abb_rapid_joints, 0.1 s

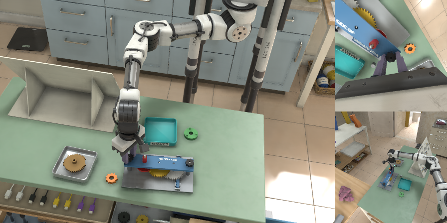R joints 63 93 -94 76 93 -87 128, 791 -266 942, -1 -1 -100, 90 -44 0, 26. Torso joints 688. Base. Camera 1568 -24 2008, -69 -11 -72, -22 97 6
MoveAbsJ [63.2,92.7,-94.0,75.6,93.2,-87.3,128.3], vmax, fine, tool0;
g_MoveTo 26.0;
Set_torso [687.9];
Set_base [0.0,0.0,0.0];

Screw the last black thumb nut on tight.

MoveAbsJ [63.3,93.6,-94.4,76.2,94.0,-86.6,157.2], vmax, fine, tool0;
g_MoveTo 41.9;
Set_torso [683.2];
